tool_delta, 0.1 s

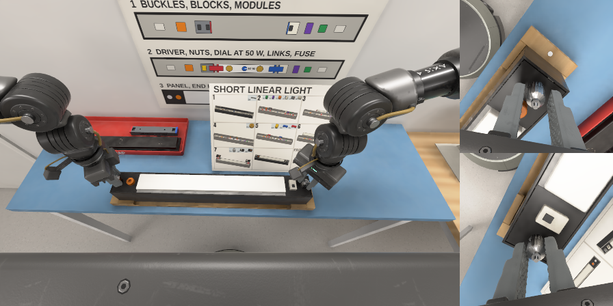R 221 537 244, 0 100 0, -67 0 74, 20. L -334 538 258, 1 100 0, -42 0 91, 27. Base. Head 0 57. Camera 1499, 0 84 54, 100 0 0

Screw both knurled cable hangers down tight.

R500500500500500512488 L500500500500500511484 B500500500
